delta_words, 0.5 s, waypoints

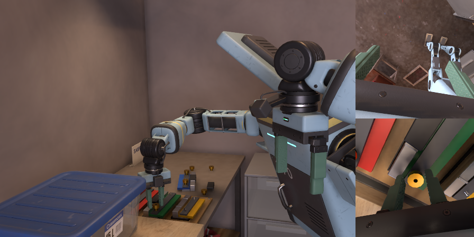R -99 529 1237, 0 100 0, 89 0 45, 34. L 212 225 633, 1 100 -1, -21 1 98, 110. Base. Camera 589, -1 17 98, 100 3 0

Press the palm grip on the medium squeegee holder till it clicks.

R left 1 up 25 away 14 ccw 29 open 12
